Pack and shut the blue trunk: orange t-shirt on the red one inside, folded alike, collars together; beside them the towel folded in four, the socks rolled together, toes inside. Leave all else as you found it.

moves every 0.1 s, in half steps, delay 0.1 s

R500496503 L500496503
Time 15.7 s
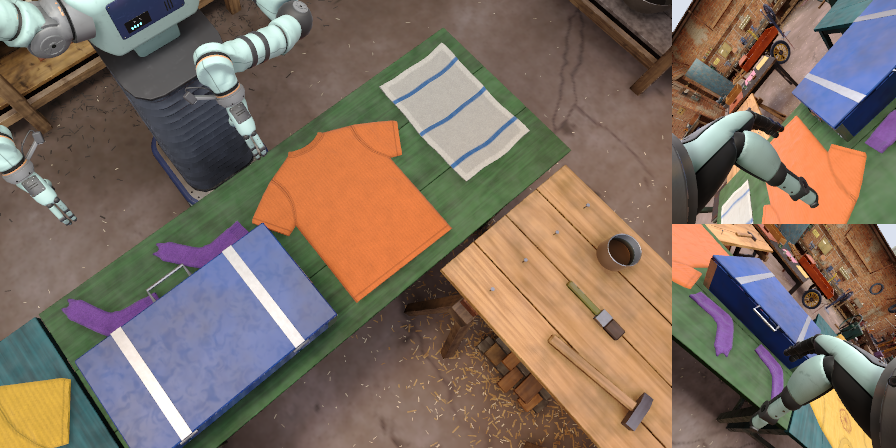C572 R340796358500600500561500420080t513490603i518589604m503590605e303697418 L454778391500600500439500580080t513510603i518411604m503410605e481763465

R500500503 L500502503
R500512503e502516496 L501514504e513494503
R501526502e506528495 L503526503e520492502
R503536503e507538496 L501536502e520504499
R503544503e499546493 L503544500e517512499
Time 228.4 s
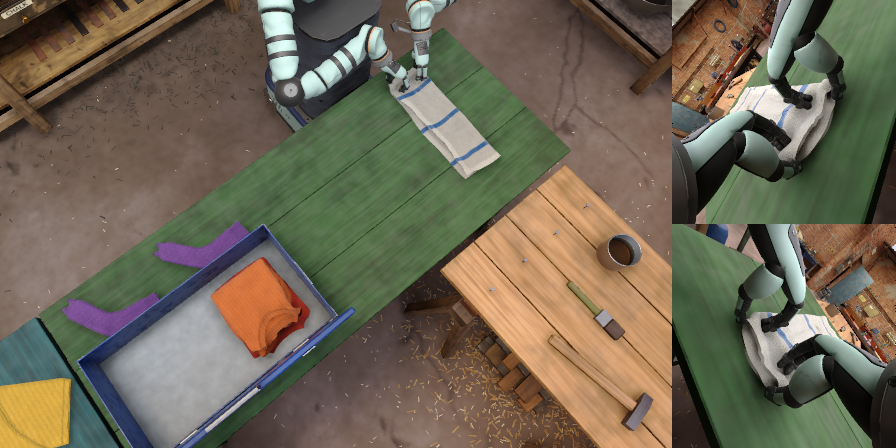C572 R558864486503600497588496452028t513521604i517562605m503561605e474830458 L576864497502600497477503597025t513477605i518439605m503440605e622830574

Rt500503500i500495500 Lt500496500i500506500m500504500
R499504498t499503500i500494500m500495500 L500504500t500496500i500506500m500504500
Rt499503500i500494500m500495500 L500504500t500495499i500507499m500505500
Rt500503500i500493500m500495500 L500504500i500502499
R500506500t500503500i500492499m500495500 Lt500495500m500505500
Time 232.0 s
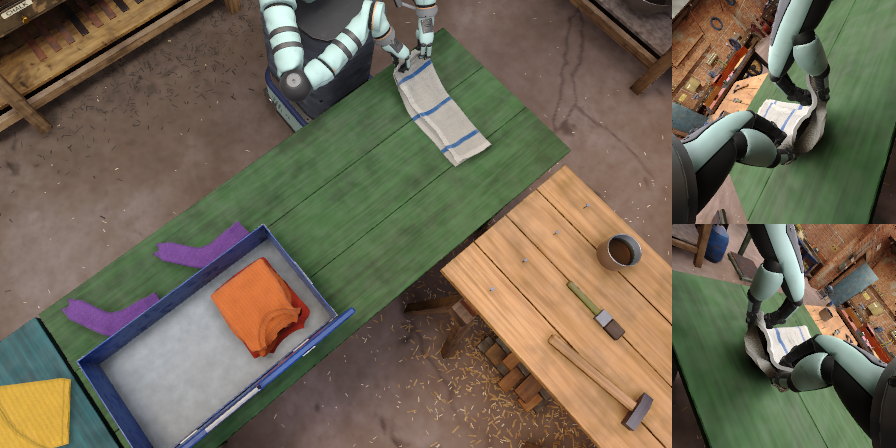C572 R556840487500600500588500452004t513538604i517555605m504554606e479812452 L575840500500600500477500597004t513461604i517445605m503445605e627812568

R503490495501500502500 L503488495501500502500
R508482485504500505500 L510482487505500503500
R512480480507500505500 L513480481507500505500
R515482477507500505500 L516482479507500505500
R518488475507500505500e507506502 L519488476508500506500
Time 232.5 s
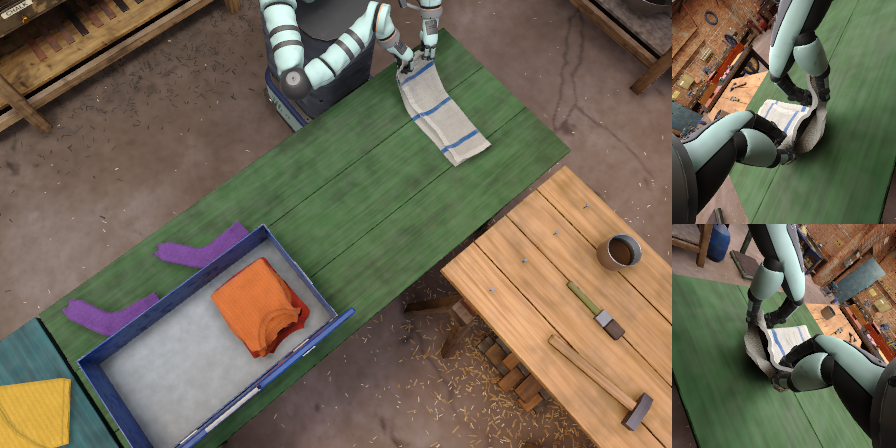C572 R558837484497600504588505452004t513538605i517554605m504554605e480810451 L577837496497600504478496597004t513461604i517445605m503445605e627810567

R519496473508500506500 L519494473508500506500
R521500472508500506500 L521498472508500506500e493510488
R521500472508500506500 L522500474508498506500e491512486
R521504472508500506500 L522502474507498505500
R521506475507500505500 L521506475507500505500
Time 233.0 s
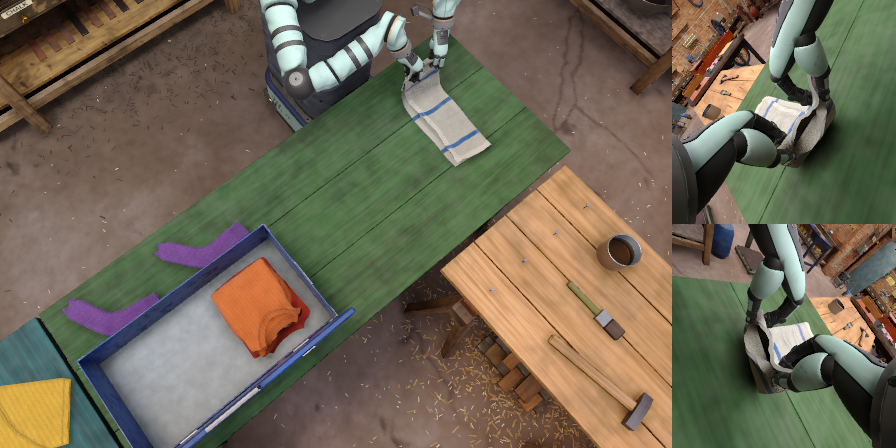C572 R564837476490599512587514453004t513537605i517554605m504553605e482810452 L583837489490599512478486596004t513462604i517445605m503445605e626810564

R518506477507502505500 L518506477507500505500
R513506481505500503500 L514506483505500503500
R507504489 L508504491
R500500497500500500500
hold
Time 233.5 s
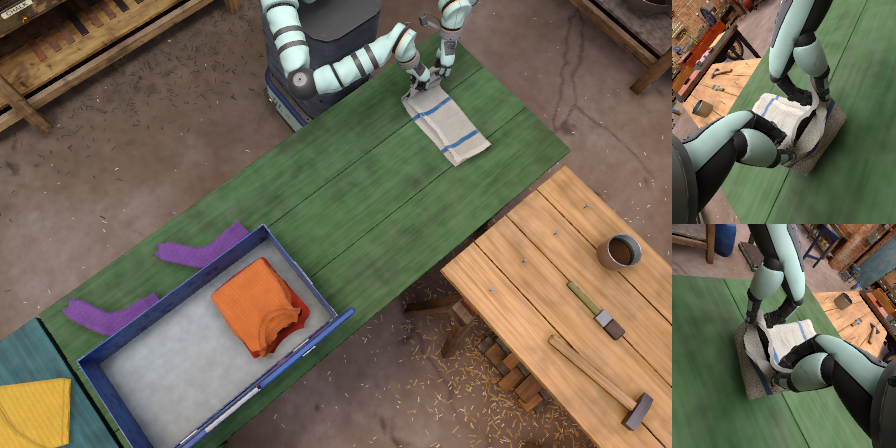C572 R568839471487598516587519454004t513537605i517554605m504553605e485812453 L587839484487598517478481596004t513462604i517445605m503445605e624811561

hold
hold
B502500500
B510500500
B523500500
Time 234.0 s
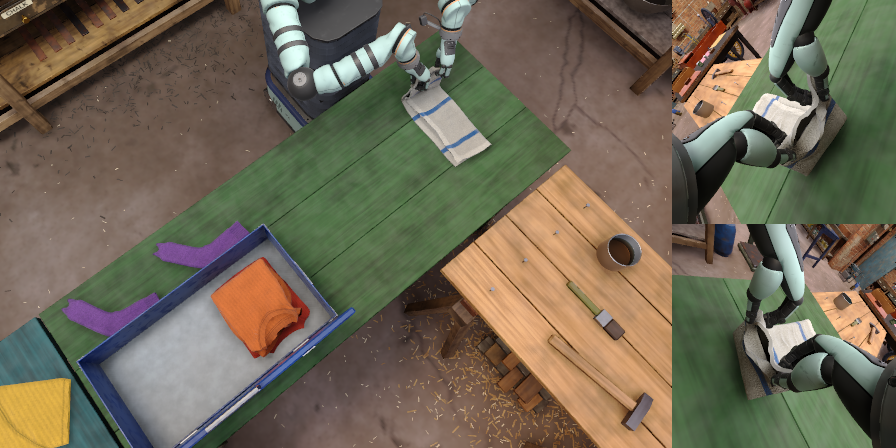C572 R568839471488598516587519454004t513537605i517554605m504553605e485812453 L587839484488598516478481596004t513462604i517445605m503445605e624811561

B535500500
B544500500
B548500500
B547500501
B540500501
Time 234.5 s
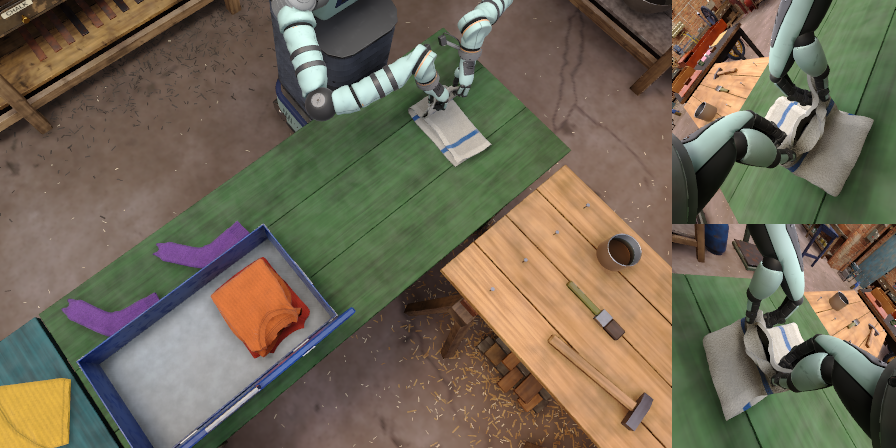C572 R582840452487598517587519454004t513537605i517554605m504553605e497812437 L601840465487598517478481596004t513462604i517445605m503445605e636812545

B528500500
B515500500
hold
hold
hold
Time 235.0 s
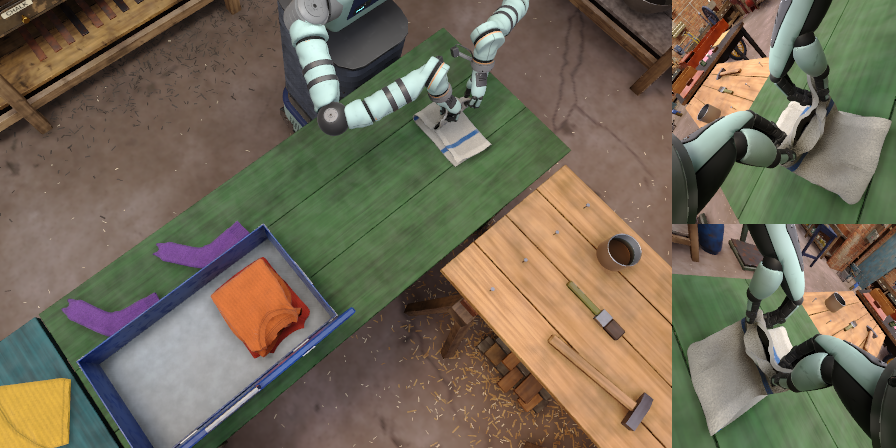C572 R588839445487598516587519454004t513537605i517554605m504553605e505811426 L607839458488598516478481596004t513462604i517445605m503445605e645811535

hold
hold
hold
hold
hold
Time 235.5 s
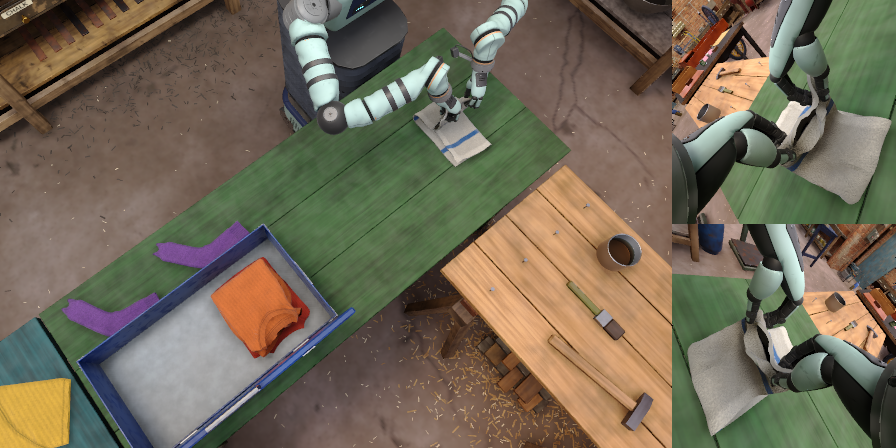C572 R589839445487598516587519454004t513537605i517554605m504553605e505812427 L607839458487598516478481596004t513462604i517445605m503445605e644811535

hold
R500498500 L500498500
R505500493503500503500 L506500492504500502500
R508500485507500505500 L511500485507500505500
R512502480508500506500 L515502480508500506500
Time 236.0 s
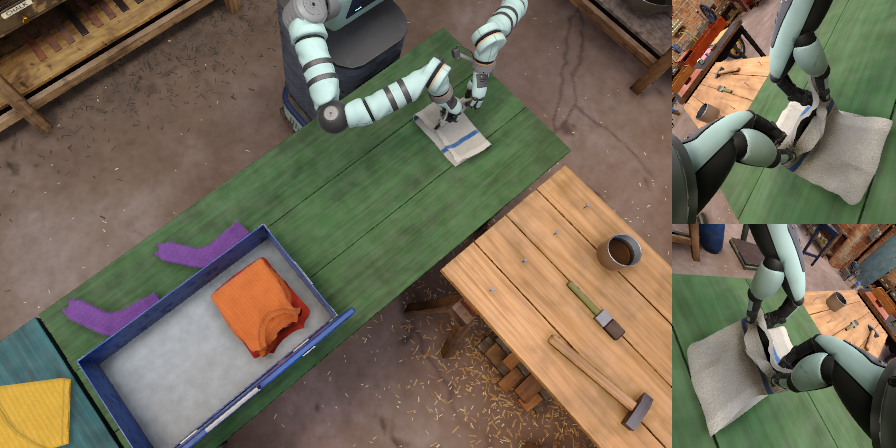C572 R589839444486597518586521454004t513537605i517554605m504553605e505812427 L608839457486597518478479595004t513462604i517445605m503445605e644811534

R513504478509500508500 L516506476509500508500
R513508476509500508500 L518508475509500508500
R515512474511502507500 L519510473509500508500
R515514474512502508500 L519514473512500508500
R515516474511500509500 L519518473512500508500
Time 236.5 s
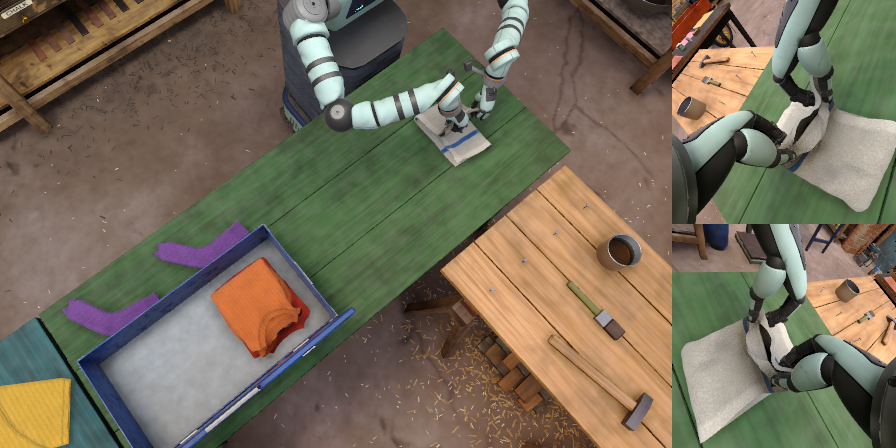C572 R593842437479594528584532456003t513537605i517554605m504553605e510812428 L613842449479594527481469593004t513462604i517446605m503445605e641811529

R516520476511500509500 L521520475512500508500
R516520476509500508500 L520520478511500507500
R513522478509500508500 L517522480508500506500
R513526481508500506500 L516526482508500506500
R511528483507500505500 L513528484507500505500
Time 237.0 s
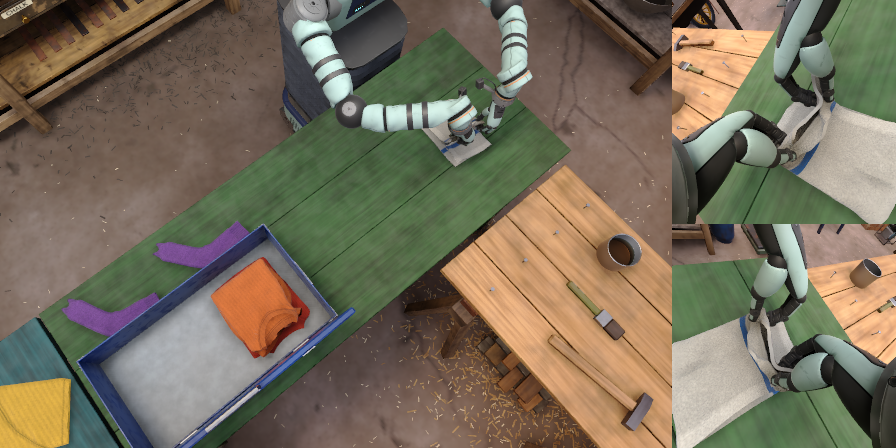C572 R598849431472588538581543461003t514537605i517554605m504553605e518812431 L618849442472588537484457589004t513462604i517446605m503445605e635811521

R508528485505500506500 L511526488507500505500
R508526488504500505500 L509524489505500503500
R505522491504500505500 L509522492504498502500
R502510496 L505512496
R500500500500500500500 L501502502
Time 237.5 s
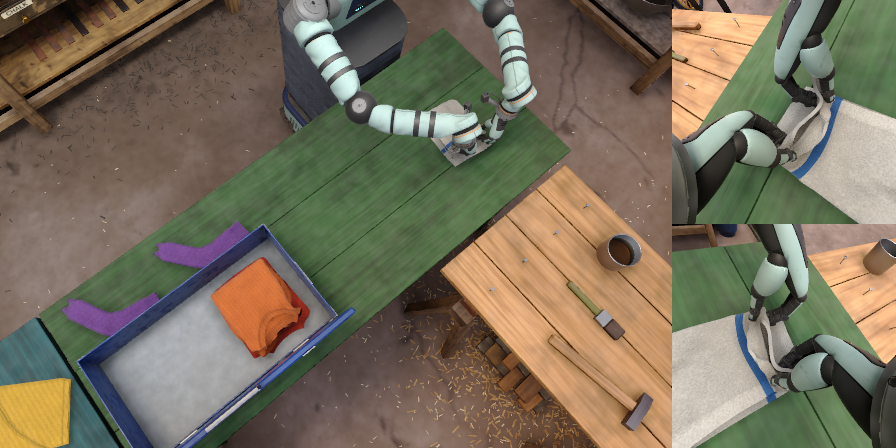C572 R601856427467585542579549463003t514537605i517554605m504553605e524814436 L620856439468585542485452586004t513462604i517446605m503445605e628812515

hold
hold
R498496501497500497500t502523488 L500496503499500498500t503477488
R497498500493500495500t501514493i500490497m500495498 L501498502495500497500t502486493i500509497m501505498
R497496500493500495500t500496499i500499500m500502500 L501498502493500495500t500505499i500501500m501499500
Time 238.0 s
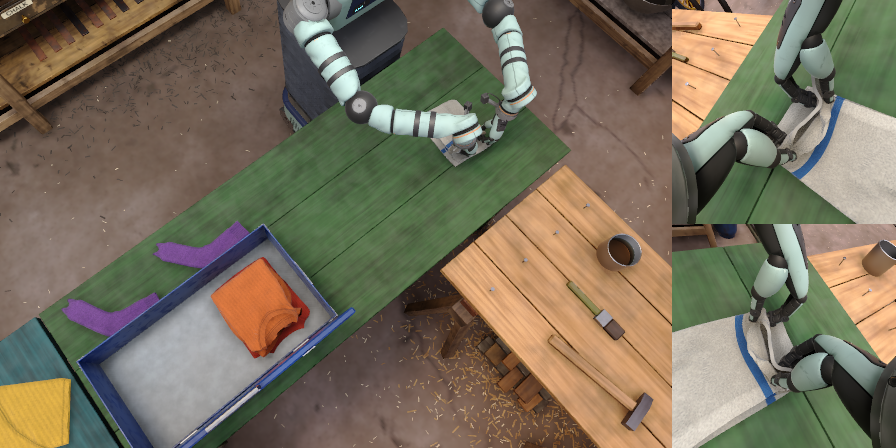C572 R601856427469586541580547463003t514537605i517554605m504553605e524814436 L621856439468586541485453587004t513462604i517446605m503445605e628813515

R498496501495500497500t499484500i500505501m500506500 L500496503493500495500t500517500i500495500m500495500
R498496501493500495500t499482500i500506501m500507500 L501496502495500494500t499518500i500494501
R500498500493500495500t499483499i500506500m500506500 L500496500493500495500t499518500i500494501m500496501
R503496495492500494500t500492500i500503500m500503500 L503496495492500494500t499508500i500498501
R508496491491500492500t500498500i500501500 L508496491491500492500t500502500
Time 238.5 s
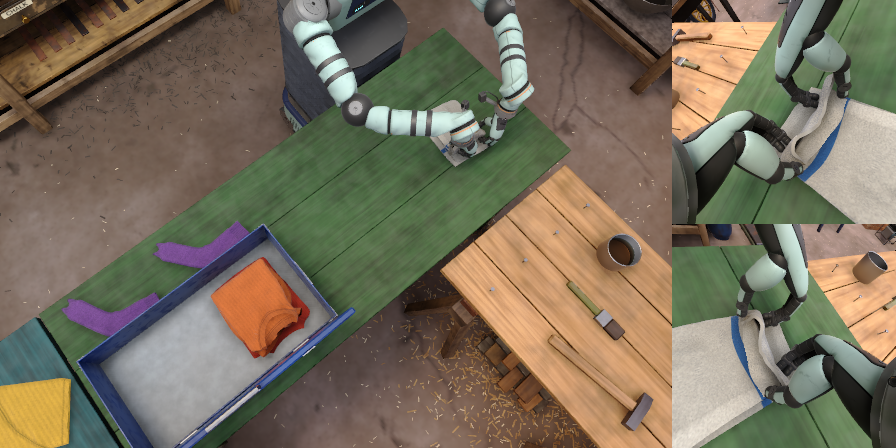C572 R602857426473589536582541460028t513519604i517560605m504560605e522815435 L621857438473590535483459590029t513482604i518440606m503440605e630814517

R511496488491500492500 L508498488489500493500i500501500
R511496488489500493500 L508498488489500493500
R511496488488500492500t500501500 L508498488491500492500t500499500
R508498488489500491500 L508496488489500491500
R508498488489500491500 L508496488488500492500
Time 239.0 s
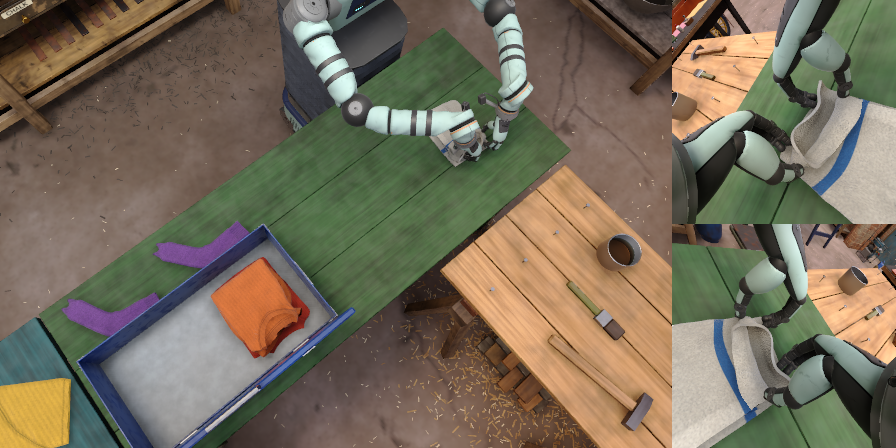C572 R605857422480594527585531456029t513518604i517560605m504560605e522815435 L625857433480594527480469593029t513481604i518440606m504440606e630814517

R510496487488500492500 L508498488488500492500
R511498488489500493500 L510498487489500491500
R509498489491500492500 L511496488491500492500
R508498488489500491500 L509496489489500493500
R508496488489500491500 L508498488488500492500
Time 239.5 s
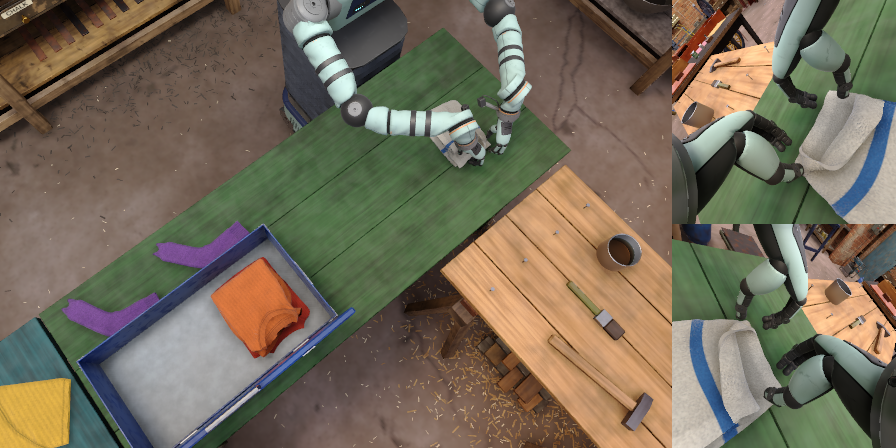C572 R609857417487598517587520454029t513519604i517560605m504560605e521816435 L628857429487598517478480596028t513481604i518440606m504440606e630815518

R508496488489500493500 L508498488489500491500
R510498487489500493500 L508496488491500492500
R511498488489500491500 L508498488489500493500
R509496489489500491500 L508496488488500492500
R505490493491500492500 L506490492491500492500
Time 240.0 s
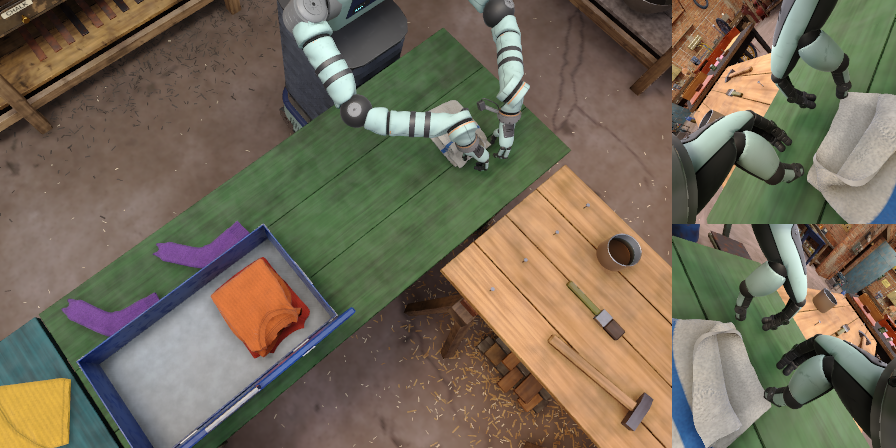C572 R612857413495600507588508453029t513519604i517560605m504560605e521817435 L631858424494600507477492597028t513481604i518440606m504440606e630816518

R502484496492502494500 L503484497492500494500
R503482497492502494500 L502482499492500494500
R503480497493500495500 L503482497493500495500
R502480499493500495500 L503480497493500495500
R500480500493500495500 L502480499493500495500
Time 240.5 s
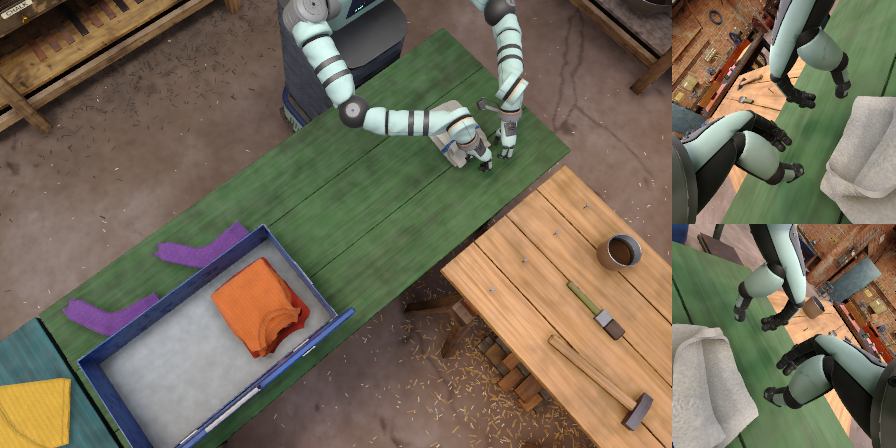C572 R614854411500600500588500452029t513519604i517560605m504560605e520817434 L633854422500600500477500597028t513481604i518440606m504440606e631816519

R492476506 L495476509
R486470514 L487470519
R483468520501500502500 L485468523501500502500
R482468523503500503500 L485468523503500503500
R483468520 L485468523504500502500
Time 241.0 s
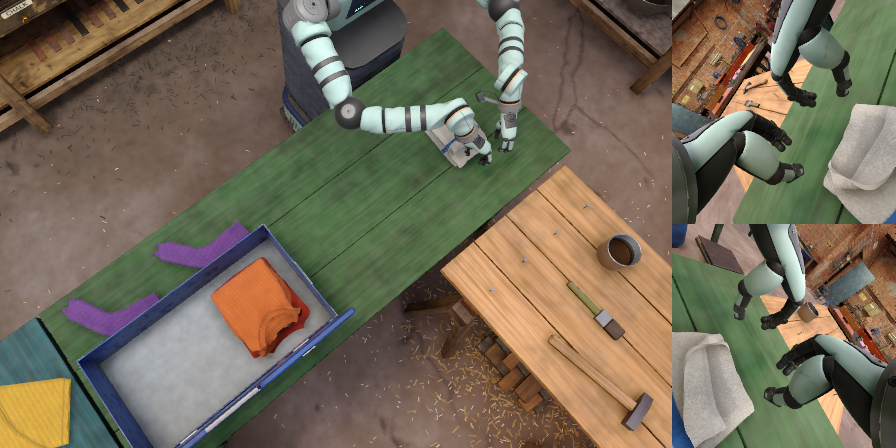C572 R611847414501600498587498452029t513519604i517560605m504560605e517816432 L631847425501600498477502597028t513481604i518440606m504440606e634815522

R484472518504500502500 L487470522
R489482512 L490482513501500502500
L497492505
hold
hold
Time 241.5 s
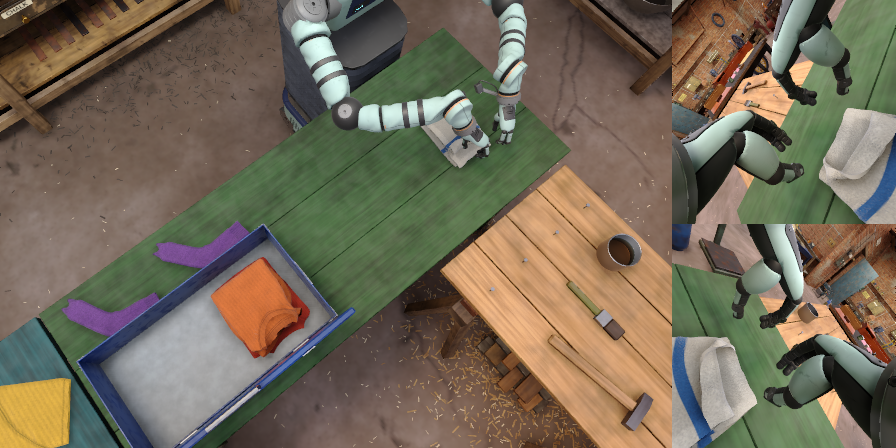C572 R609843416500600500588500452029t513519604i517560605m504560605e515814431 L628843429500600500477500597028t513481604i518440606m504440606e636813524

R494500515495500497500 L501496507
R489504530492500494500 L503496513
R488510536491500492500 L506496516
R488516536488500492500 L507496518
R486520536488500492500 L507498518
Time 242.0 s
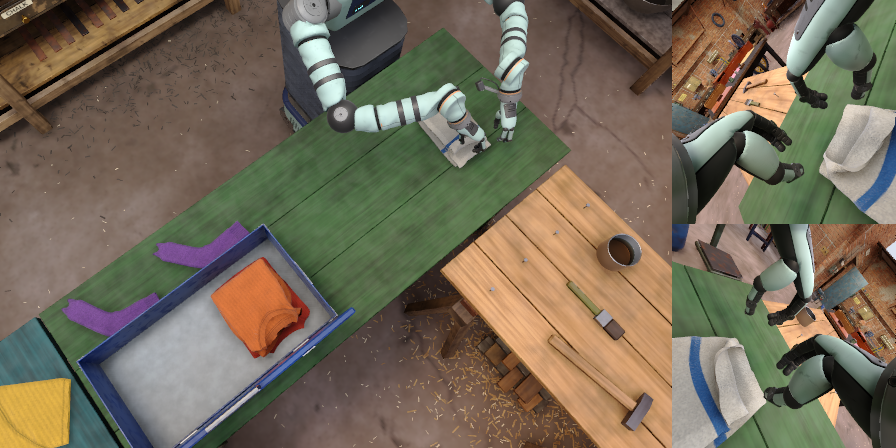C572 R607845422505600494587493452029t513519604i517560605m504560605e512817430 L630843431500600500477500597028t513481604i518440606m504440606e638813525

R486524536488500492500 L507498518
R486528533488500492500 L507496518
R488530529491500492500 L508496519
R490532522 L506498516
R490532516499498498500 L503498513
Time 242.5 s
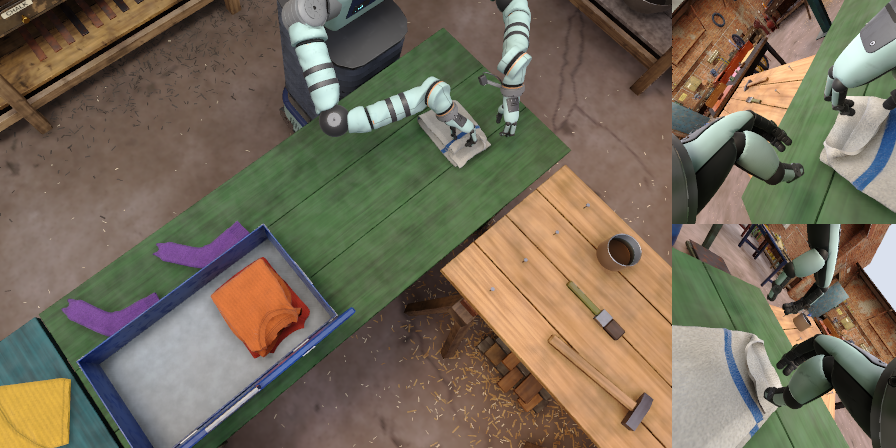C572 R604853430513598484586481453029t513519604i517560605m504560605e506825432 L632843436500600500477500597028t513481604i518440606m504440606e640814530

R490532513 L502496509
R493528511
R500516500
R507504489
R511498485
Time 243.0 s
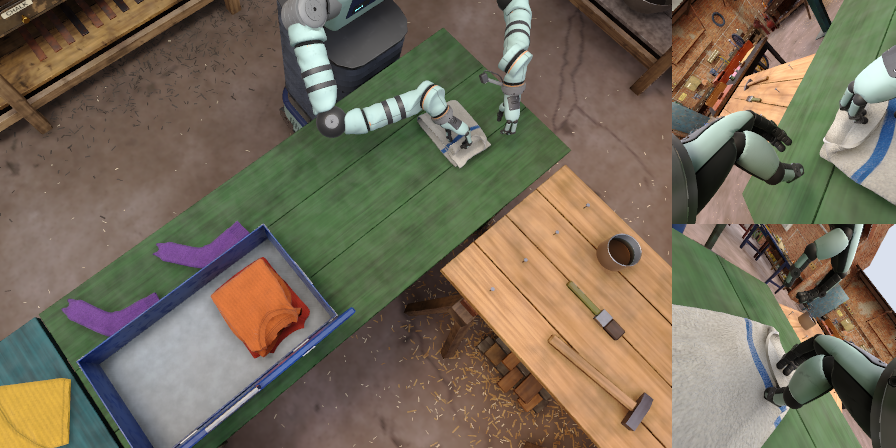C572 R603861432513598484587481454029t513519604i517560605m504560605e504830434 L633843437500600500477500597028t513481604i518440606m504440606e641814531

R511498485m500499500
R510498484
R510496487
R510498487
R510498484t500501500
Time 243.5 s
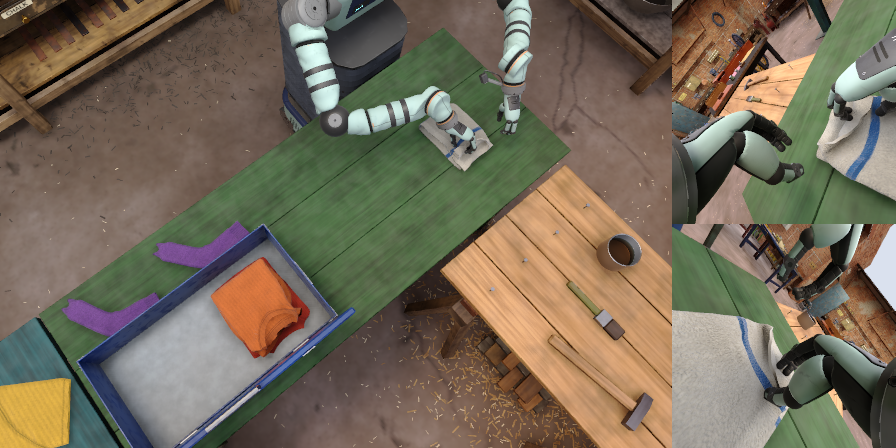C572 R606861427513598484587481454028t513519604i517560605m504559605e507829434 L633843437500600500477500597028t513481604i518440606m504440606e641814531

R510498484
R510498487
R510498487
R510498484
R510498484
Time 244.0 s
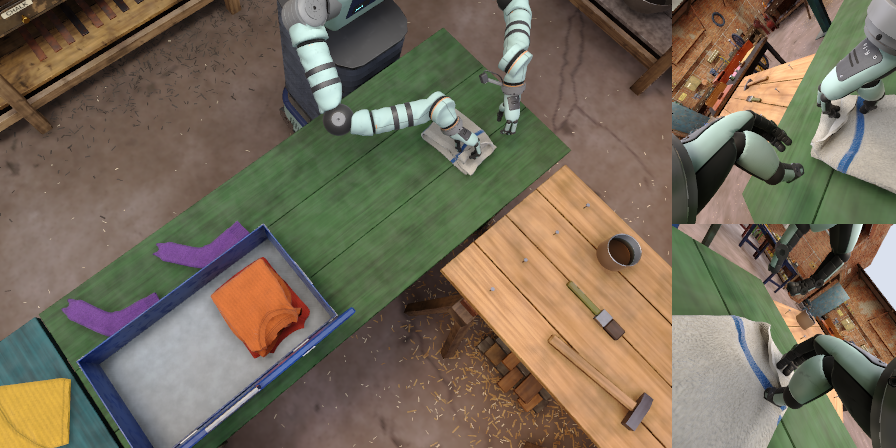C572 R610861423513598484587481454028t513519605i517560605m504559605e509828434 L633843437500600500477500597028t513481604i518440606m504440606e641814531

R510498487
R510498487
R510498487
R510498487
R510498487t499502500
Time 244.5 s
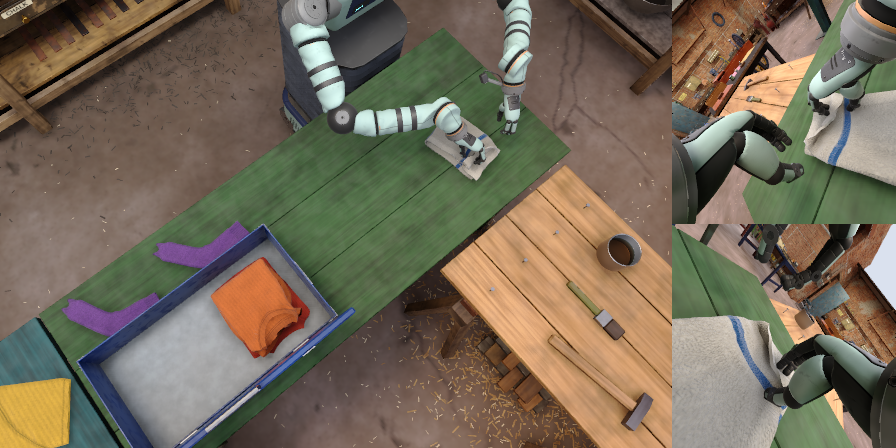C572 R613861418513598484587481454028t513519605i517560605m504559605e512826434 L633843437500600500477500597028t513481604i518440606m504440606e641814531

R510498484
R511498485
R510498487t500501500
R507496486
R504488489
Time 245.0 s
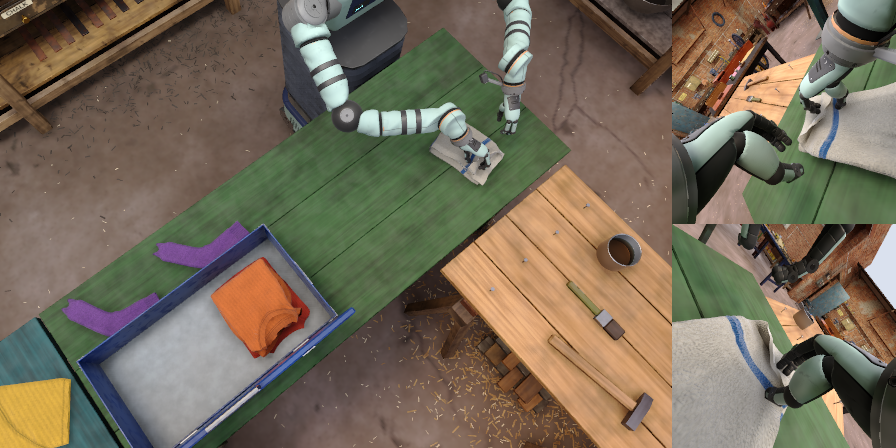C572 R616861414513598484587481454027t512519605i517560605m504559605e515825435 L633843437500600500477500597028t513481604i518440606m504440606e641814531

R499480493
R496476495
R496474495
R496474495t500499500
R496476498
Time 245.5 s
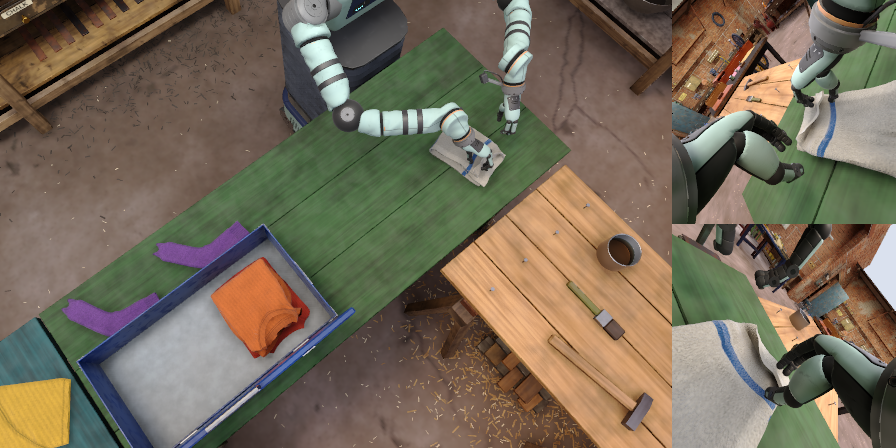C572 R616856412513598484587481454027t512520605i517560605m504559605e516822434 L633843437500600500477500597028t513481604i518440606m504440606e641814531

R488476505507500505500
R482476513512500508500e501476492
R477476516515500511500e501476492
R477478516515500511500
R477478516515500511500
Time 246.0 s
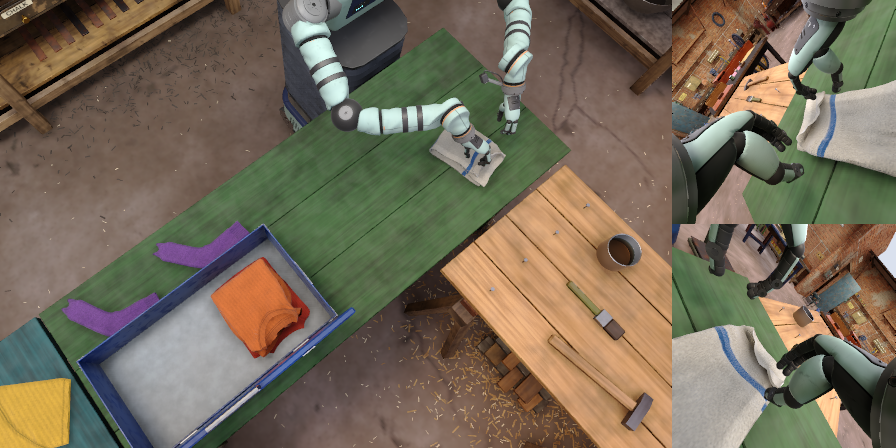C572 R612851414506600492587491452028t512519605i517560605m504559605e515818432 L633843437500600500477500597028t513481604i518440606m504440606e641814531

R479480515512500511500
R488486510508500506500
hold
hold
hold
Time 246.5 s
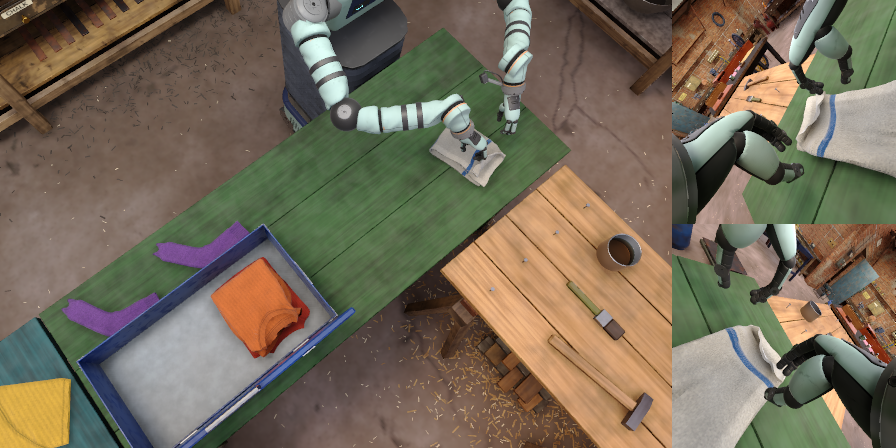C572 R609848417501600500588500452028t512519605i517560605m504559605e514815431 L633843437500600500477500597028t513481604i518440606m504440606e641814531

R503498503500504500500t500506500i500495500m500496500 L494484521
R507500505499508498500 L489472540500498500500
R509502508496508498500i500495500m500496500 L490464553
R509506508496508498500t500505500i500494500m500496500 L488460560500498500500
R509510505497510497500t500505500i500495500m500496500 L486456564
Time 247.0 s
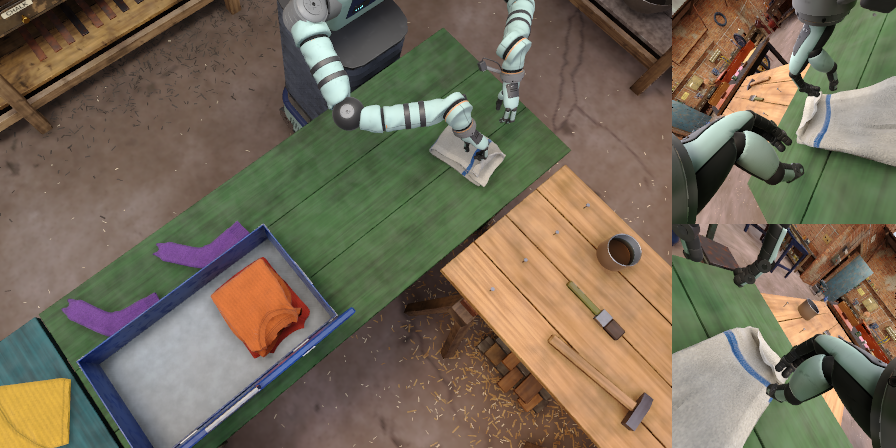C572 R611849417501600499585498448018t512524605i517555605m504555605e516815432 L631837445500600499476501597028t513481604i518440606m504440606e645812537

R509514505497512497500t500505500i500494500m500496500 L484454568501496502500
R508516506496512495500t500505500i500495500m500495500 L482450572
R507518505496512495500t500502500i500498500m500498500 L482448572503498500500
R505520503496510498500t501507498i500495498m500498499 L482450572503498500500
R504520502497508500500t500501500i500499500m500498500 L484452571501496502500
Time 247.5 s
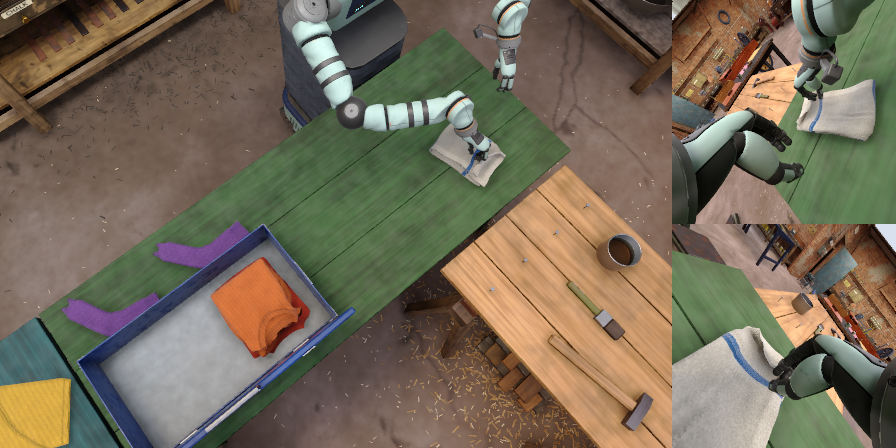C572 R614854418504600496579494439006t513530605i517548606m504550605e518818434 L627825464500600499473501596028t513481604i518440606m504440606e651804550

R503522500499506498500 L484456565501496502500
R501526502 L485458560
R500524500 L487462553503498500500
R499522498 L488468544
L492480525
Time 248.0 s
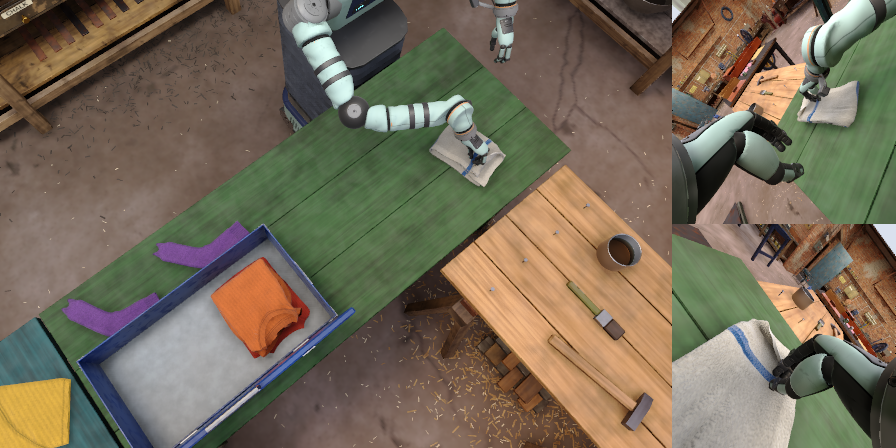C572 R615861418504600494577493436003t513531605i517547606m504548605e520822436 L623814481500600500470500596028t513481604i518440606m504440606e654793563

R497502500 L496490508
L498496501
L500498500500500500500
Ri501501500
Rt500497500i501504500m499503501
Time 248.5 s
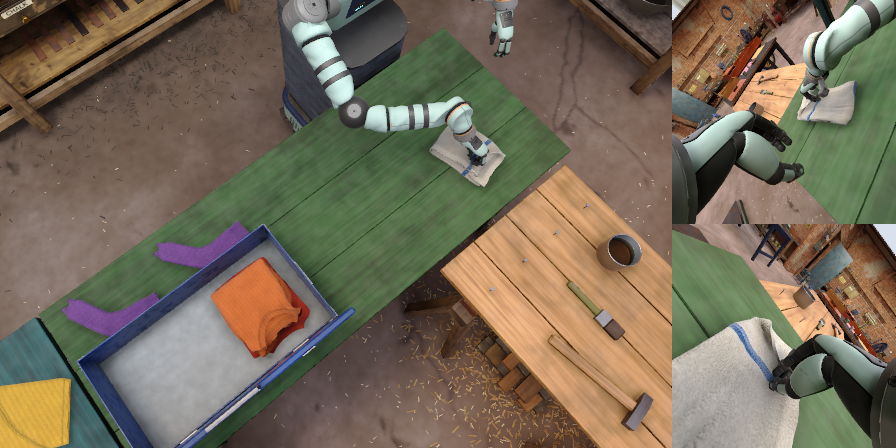C572 R615862418504600494577493436003t513531605i517547605m504547605e520822436 L623813483500600500471500596028t513481604i518440606m504440606e654791566

R500500500t500490499i501510499m499509500
R503500497t500483499i500518499m499517500
R502498496t501475498i500524498m500524499
R502498496t501469497i499529497m500527498
R503498497t501465497i499530496m501530497 L496496501
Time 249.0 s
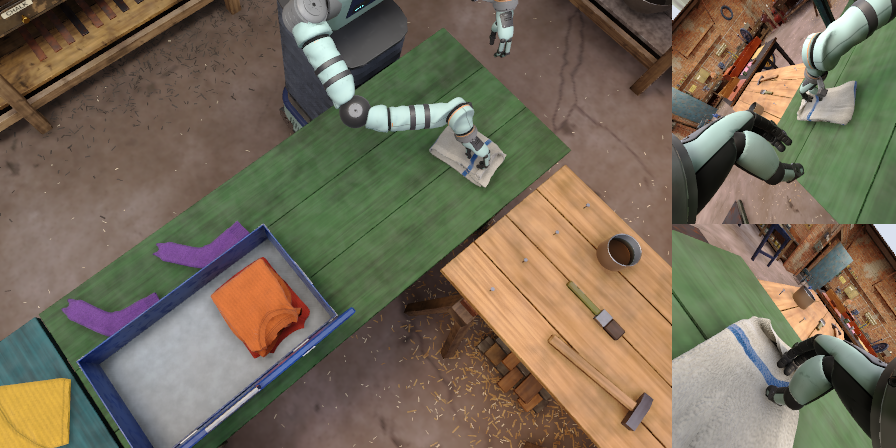C572 R616862417504600494577493436035t513518603i518566604m503565604e521822437 L623813483500600500471500596028t513481604i518440606m504440606e654791566

R502498499t501465495i499529495m501530495
R500498497t501467492i499522496m501528494
R500498497t501477491i500502502m500511499
R502498496t500488494i501492504m500495504
R503496497t500494496i501489505m500488506
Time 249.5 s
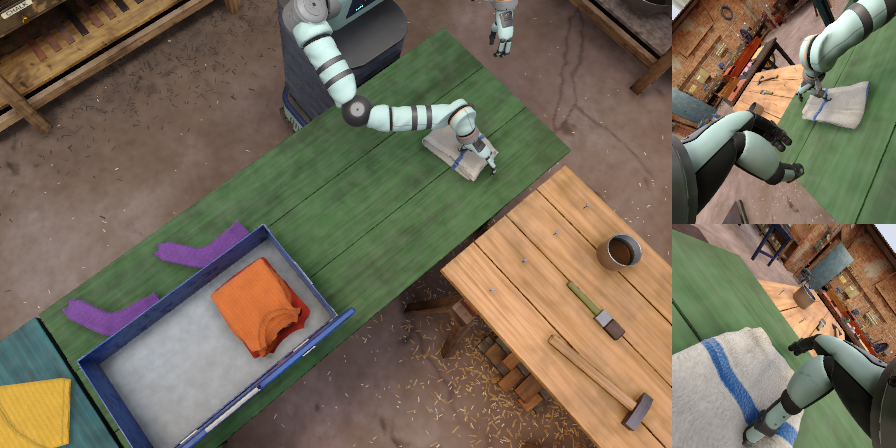C572 R617863416504600495577493436080t515476598i517597601m504601600e522822437 L623813483500600500471500596028t513481604i518440606m504440606e654791566

R502496499t499500500m500490504
R502496499t499504502
R503496497t499508505
R502496496t499510505
R500496497t499511505
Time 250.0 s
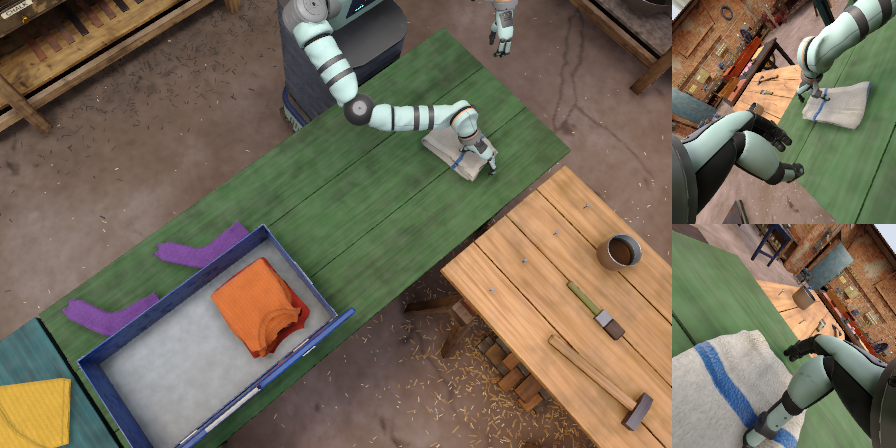C572 R618862415504600495577493436080t513479599i518588604m504590605e524821438 L623813483500600500471500596028t513481604i518440606m504440606e654790566

R502498496t499510503m500499500
R502498496t499510503
R503496497t500510503
R503498497t500509502
R503498497t500509502
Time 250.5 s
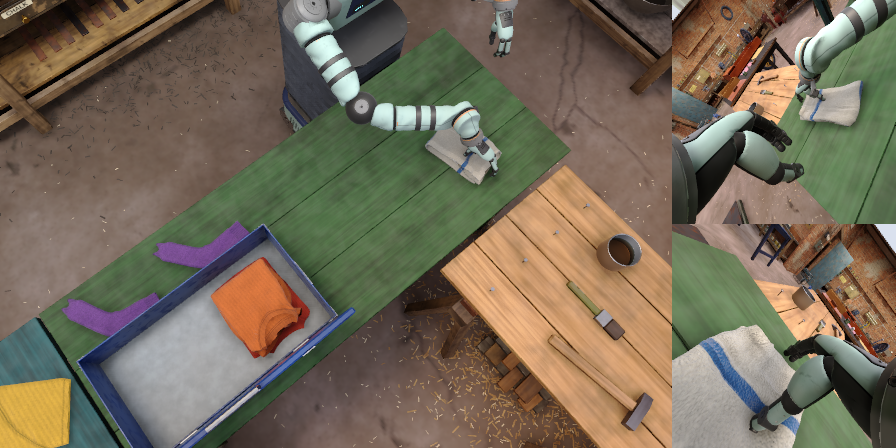C572 R620862414504600495577494436080t512490603i518588604m504589605e525820439 L623813483500600500471500596028t513481604i518440606m504440606e654791566

R503498497t500508502
R502498496t501507502
R502498496
R500498497
R500498497
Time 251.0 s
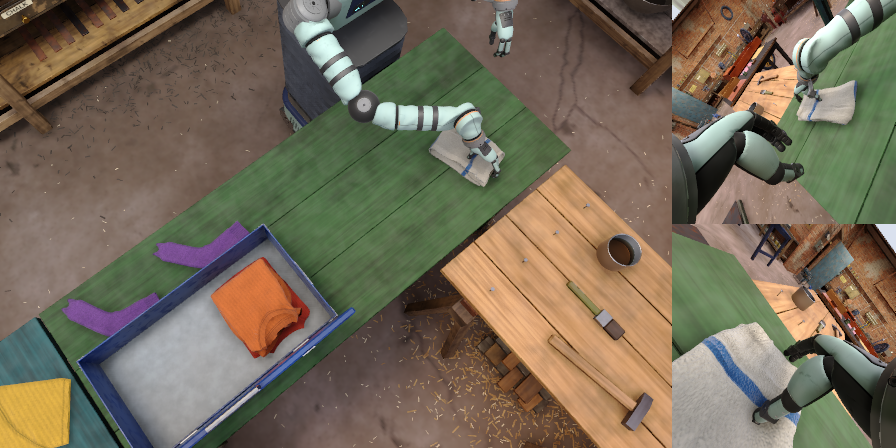C572 R621862413504600495577494436080t512495604i518588604m504589605e527819439 L623813483500600500471500596028t513481604i518440606m504440606e654791566

R502500496t501503501
R503500497
R503498497t501502500
R503498497t501502500
R503498497
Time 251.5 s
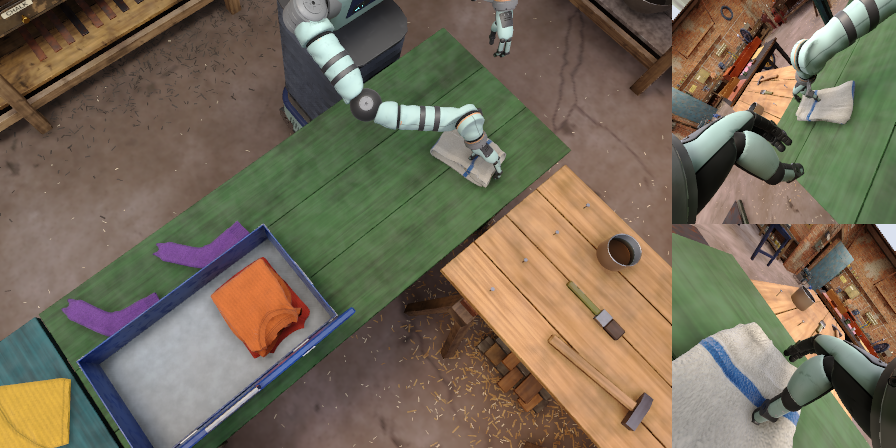C572 R622862412504600495577494436080t513495604i518588604m504589605e528819440 L623813483500600500471500596028t513481604i518440606m504440606e654791566

Rt501501500
R497498500
hold
Rt501501500
hold
Rt501501499
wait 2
